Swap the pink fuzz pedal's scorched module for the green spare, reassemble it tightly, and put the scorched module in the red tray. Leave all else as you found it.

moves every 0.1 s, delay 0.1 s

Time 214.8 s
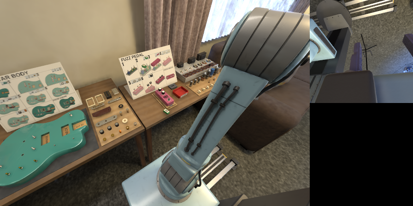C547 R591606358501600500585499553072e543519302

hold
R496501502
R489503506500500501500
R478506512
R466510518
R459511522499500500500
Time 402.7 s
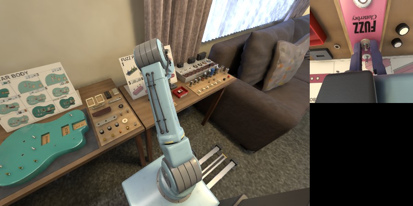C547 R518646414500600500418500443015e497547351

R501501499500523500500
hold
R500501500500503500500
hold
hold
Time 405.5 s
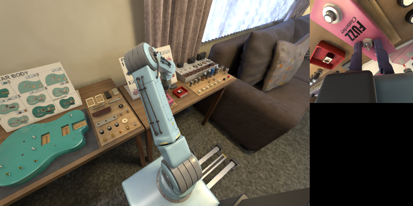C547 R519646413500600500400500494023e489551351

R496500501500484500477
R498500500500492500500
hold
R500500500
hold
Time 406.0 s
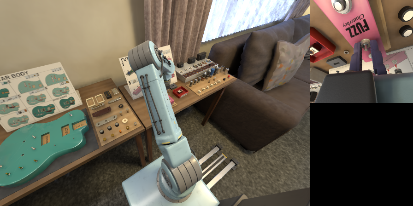C547 R518646414500600500405500468016e492549351

hold
R501500500500502500500
R501500499500507500500
R501500499500515500500
R501500499500524500500
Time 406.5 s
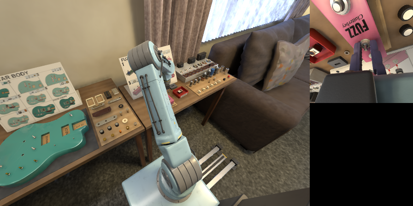C547 R518646413500600500404500473015e491550351

R501500499500528500500
R501500498500525499500
R501500499500519499500
R501500500500510500500
R501500500500503500500
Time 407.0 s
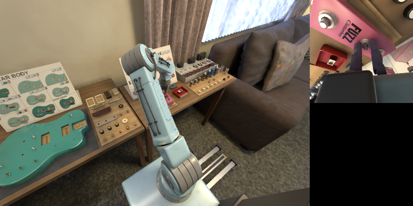C547 R518646413500600500401500514015e486552351

hold
hold
R502500500500500500510
R502500500500500500508
R500500500
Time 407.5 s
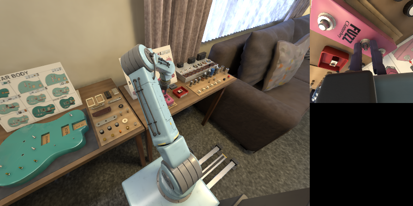C547 R518646413500600500401500517018e485552351

hold
R500500500500498500500
R502500501500492500500
R503500501500486500500
R502500502500477500500
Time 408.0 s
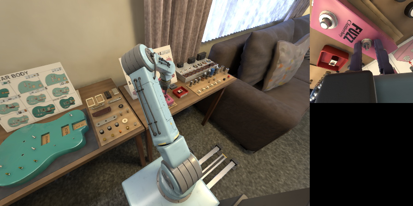C547 R519646413500600500401500511023e486552351

R500500502500472500500
R498500502500476500500
R497500501500483500477
R498500500500492500500
hold
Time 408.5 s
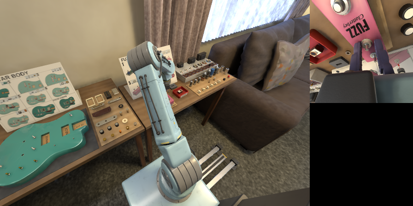C547 R518646414500600500404500470023e491550351

hold
R500500500500500500500
hold
R501500500500501500500
R501500500500507500500
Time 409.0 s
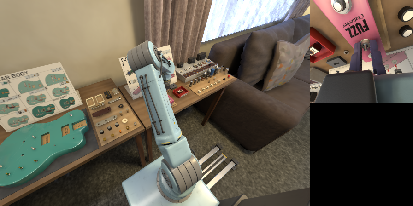C547 R518646414500600500405500468015e491550351

R501500499500515500500
R501500499500524500500
R501500498500529500500
R501500498500526500500e491504500
R501500499500519499500
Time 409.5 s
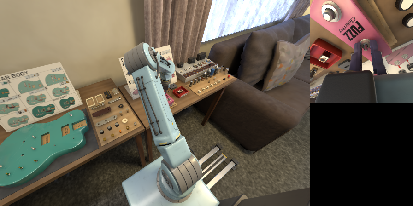C547 R518646413499600500400499499016e487551351

R501500500500510499500
hold
hold
R500500500500500500500
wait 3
R500500500500500500510
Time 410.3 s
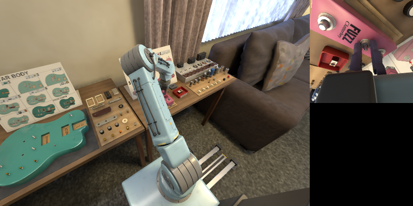C547 R518646413500600500401500516015e485553351

R500500500500500500508
hold
R500500500
R500500500500499500500
R502500501500494500500
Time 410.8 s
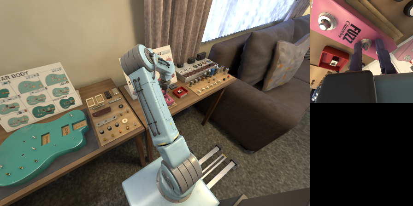C547 R518646413500600500401500516025e485553351

R504500501500487500500
R504500502500479501500
R501500503500473501500
R498500502500475500500
R496500500500481500477
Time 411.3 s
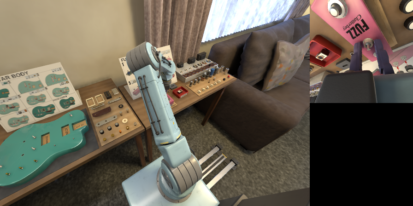C547 R519646414500600500402500481023e490551352

R498500500500490500500
R500500500500497500500
hold
hold
hold
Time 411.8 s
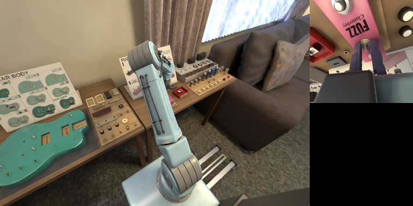C547 R518646414500600500405500468015e491550351

R501500500500501500500
R501500500500506500500
R501500499500514500500
R501500499500523500500
R501500499500528499500
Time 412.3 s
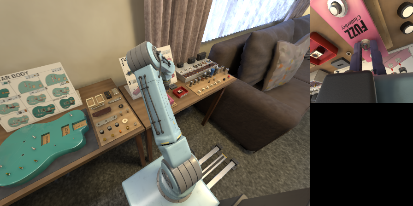C547 R518646413500600500402499481015e490550351

R501500499500527499500
R501500499500520500500
R501500499500512500500
hold
hold
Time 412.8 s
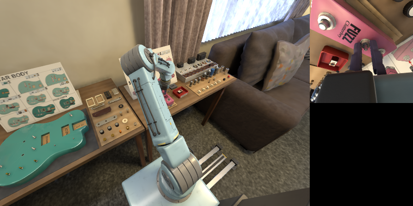C547 R518646413500600500401500516015e485553351

R502500500500500500510
R502500500500500500508
hold
hold
hold
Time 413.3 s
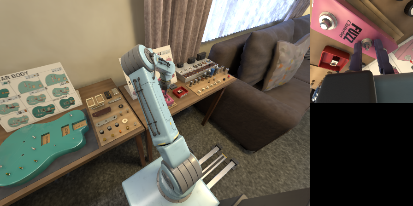C547 R518646413500600500401500516023e485553351

R501500501500494500500
R503500501500487500500
R503500502500478500500
R500500502500472500500
R498500502500475500500
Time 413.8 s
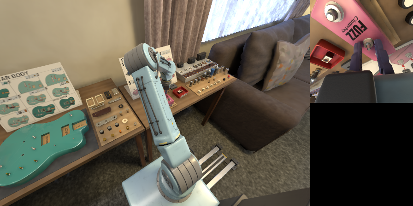C547 R519646413500600500400500491023e488552351

R497500501500482500477
R497500500500490500500
R499500500500497500500
hold
hold
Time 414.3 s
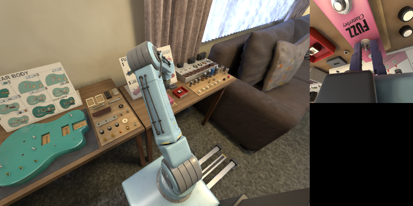C547 R518646414500600500405500468016e491550351

hold
hold
R501500500500506500500
R501500499500514500500
R501500499500523500500
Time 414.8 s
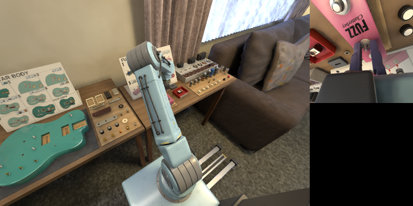C547 R518646413500600500403500474015e490550351

R501500499500529500500
R501500498500526500500e492504500
R501500498500520500500
R501500499500512500500
hold
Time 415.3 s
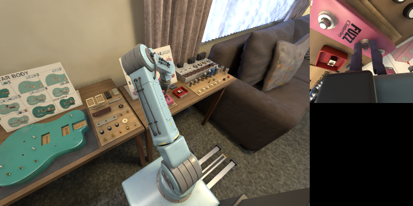C547 R518646413499600500401499514015e486552351

hold
R500500500500500500500
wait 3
R500500500500500500510
R500500500500500500508
hold
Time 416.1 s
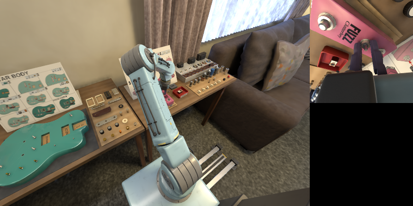C547 R518646413500600500401500516020e485553351

R500500500
hold
R501500500500496500500
R504500501500489500500
R504500502500481500500
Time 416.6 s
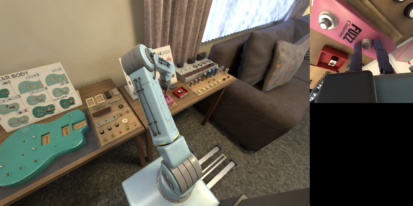C547 R518646413500600500401500511023e486552351

R502500503500473500500
R498500502500474500500
R497500501500480500477
R497500500500488500500
hold
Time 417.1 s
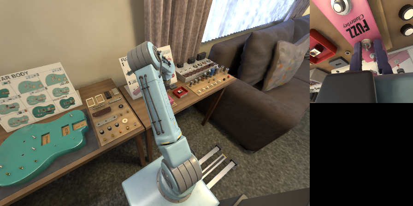C547 R518646414500600500405500470018e491550351

hold
hold
hold
hold
R501500500500505500500
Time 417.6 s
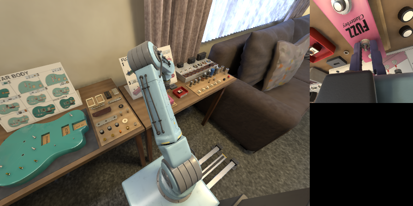C547 R518646413500600500405500468015e491550351

R501500499500512500500
R501500499500520500500
R501500499500528500500
R501500499500527500500
R501500499500521499500
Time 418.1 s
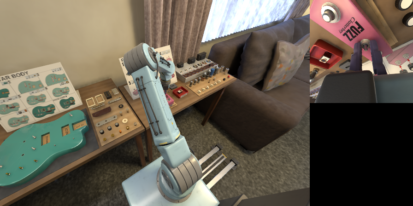C547 R518646413499600500400499501016e488551351

R501500499500513499500
R501500500500506500500
hold
hold
R500500500500500500500
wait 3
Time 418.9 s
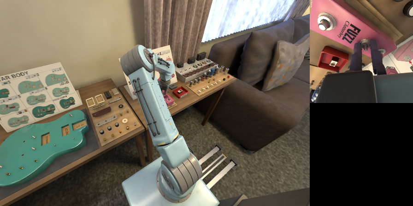C547 R518646413500600500401500516015e485553351

R500500500500500500510
R500500500500500500508
hold
hold
R500500500500499500500
R502500501500493500500
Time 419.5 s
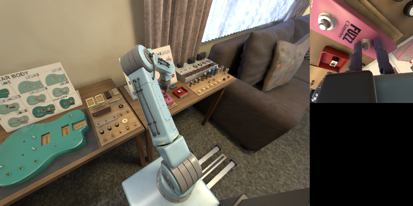C547 R518646413500600500401500516023e485553351

R504500501500486500500
R504500502500478500500
R501500502500473500500
R498500502500476500500
R496500501500482501477
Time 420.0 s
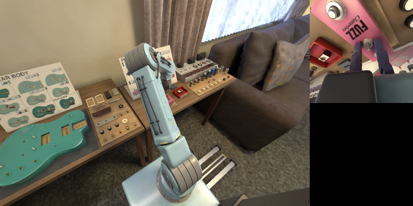C547 R519646413500600500401500485023e489551352

R497500500500490501500
hold
hold
hold
hold
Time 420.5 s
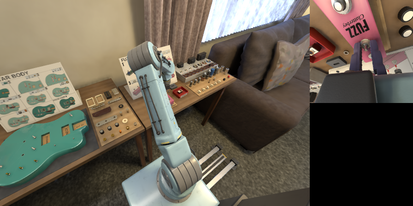C547 R518646414500600500405500468016e491550351

R501500500500501500500
R501500500500507500500
R501500499500515499500
R501500499500523499500
R501500499500528500500
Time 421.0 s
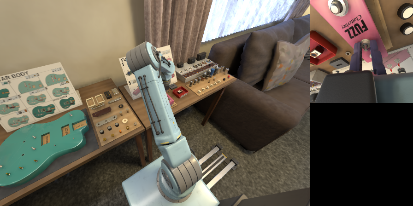C547 R518646413500600500402500478015e489551351

R501500498500526500500
R501500499500520500500
R501500500500511500500
hold
hold
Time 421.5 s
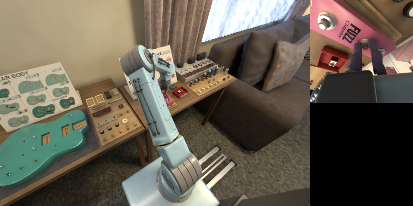C547 R518646413499600500401499516015e485553351

R501500500500501499510
R501500500500501499508
R501500500500500500500
hold
R500500500500499500500
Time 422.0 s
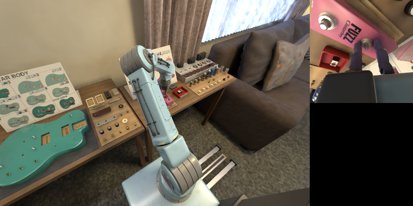C547 R518646413500600500401500517023e484553351

R502500500500493500500
R503500501500486500500
R502500502500478500500
R500500503500473500500
R498499502501476500500
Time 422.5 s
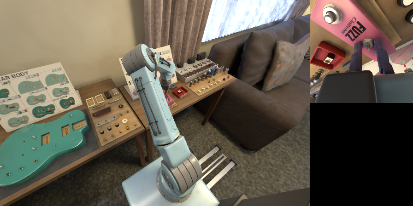C547 R519646413500600500400500501023e487552352

R497500501501482500477
R498500500500490500500
R499500500
hold
hold
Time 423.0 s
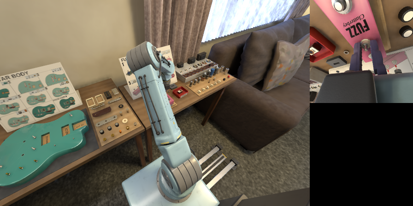C547 R518646414500600500405500468016e490550351

hold
R501500500500502500500
R501500500500507500500
R501500499500514500500
R501500499500523500500
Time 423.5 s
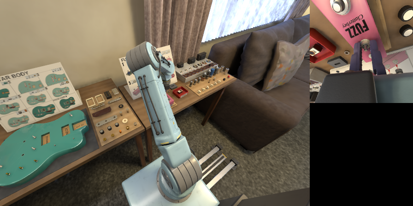C547 R518646413500600500404500472015e490550351

R501500498499529500500
R501500498500526500500
R501500499500519500500e495503500
R501500500500510500500
hold
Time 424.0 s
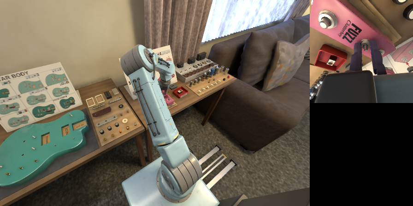C547 R518646413500600500401500513015e485553351

hold
R501500500500501500510
R501500500500501499509
hold
R500500500500500500500
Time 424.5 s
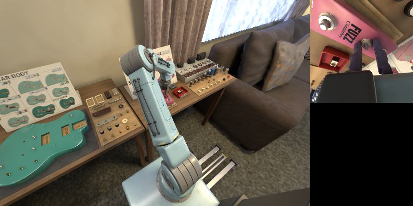C547 R518646412500600500401500517025e485553351

R501499500
R501493500
R502486500500499500500
R502482501500496500500
R501483502500489500500
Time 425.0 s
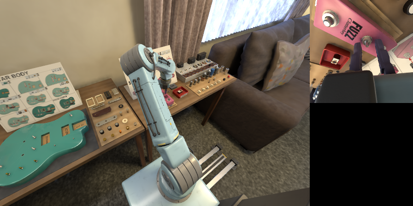C547 R519643412500600500401500516024e485551350

R501489504500474500500
R502496507500459501500
R503501509500452501500
R504503510500447500500
R503504509500446500500
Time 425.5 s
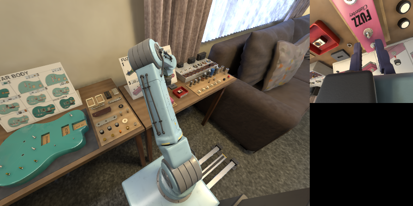C547 R520639415500600500408500460024e494547350

R503505509500446501500
R503505509501447501500
R503506510501446501500
R503506509500447500500
R504507509500447500500
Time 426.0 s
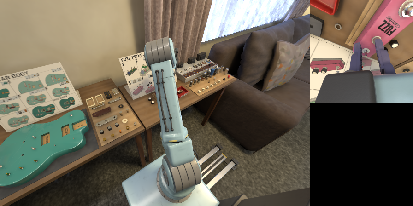C547 R522641421500600500488500401024e506547353

R503507509500447501500
R503508509500446501500
R503508509501447500500
R503508509501447500500
R503508510500446500500
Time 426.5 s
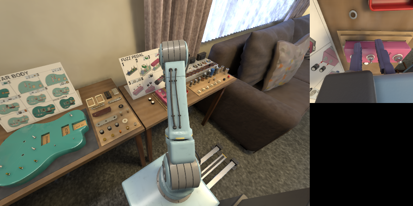C547 R524645426500600500579500438024e518550358

R503510509500447501500
R503511509500448501500
R503511508501451501500e521511508
R502510507501462500500e518510506
R502508504501476500500e510507505
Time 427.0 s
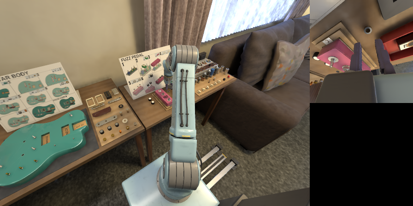C547 R525651431500600500594500534024e529556362

R500505502500488500500
R501502500500497500500
hold
R500500500
hold
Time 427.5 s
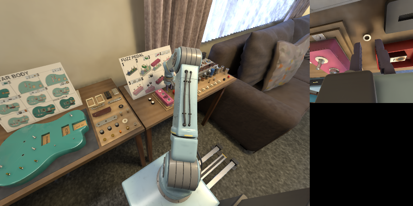C547 R526654432500600500584500554024e532558364

R500506499
R500512499
R500513500
R501510500
R502505501
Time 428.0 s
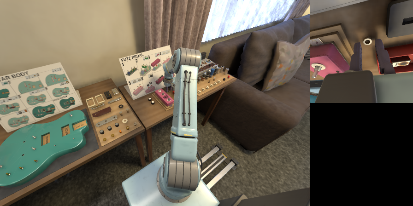C547 R526658432500600500584500554024e532560365

R503502501
hold
hold
R500500501500500500476
hold
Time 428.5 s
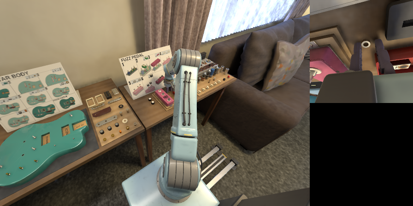C547 R527659432500600500584500554024e532560366

hold
hold
hold
hold
hold
